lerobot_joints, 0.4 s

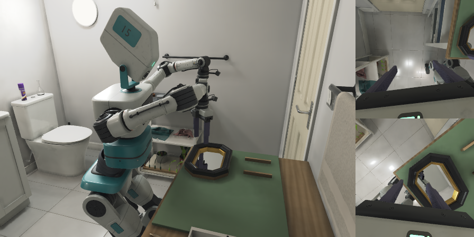R joints 113 -2 -101 85 -66 81 48, 393 82 98, 0 1 -100, 57 -82 0, 80. L joints 141 69 -121 105 -69 103 -147, 390 381 182, 0 0 -100, 0 -100 0, 124. Torso joints 271. Base. Camera 422 -1058 642, -12 93 -36, 99 12 -1
{"right_j1.pos": 113.0, "right_j2.pos": -1.5, "right_j3.pos": -100.7, "right_j4.pos": 85.3, "right_j5.pos": -66.2, "right_j6.pos": 81.0, "right_j7.pos": 48.1, "right_grip.pos": 62, "left_j1.pos": 141.4, "left_j2.pos": 69.5, "left_j3.pos": -121.0, "left_j4.pos": 105.2, "left_j5.pos": -69.2, "left_j6.pos": 102.7, "left_j7.pos": -146.9, "left_grip.pos": 97, "t1.pos": 271.5, "forward.pos": 0.0, "left.pos": 0.0, "turn_left.pos": 0.0}

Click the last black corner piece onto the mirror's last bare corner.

{"right_j1.pos": 118.2, "right_j2.pos": 12.9, "right_j3.pos": -97.3, "right_j4.pos": 96.5, "right_j5.pos": -62.9, "right_j6.pos": 86.3, "right_j7.pos": 46.3, "right_grip.pos": 62, "left_j1.pos": 141.4, "left_j2.pos": 69.5, "left_j3.pos": -121.0, "left_j4.pos": 105.2, "left_j5.pos": -69.2, "left_j6.pos": 102.7, "left_j7.pos": -146.8, "left_grip.pos": 97, "t1.pos": 271.5, "forward.pos": -0.1, "left.pos": -0.1, "turn_left.pos": 0.0}
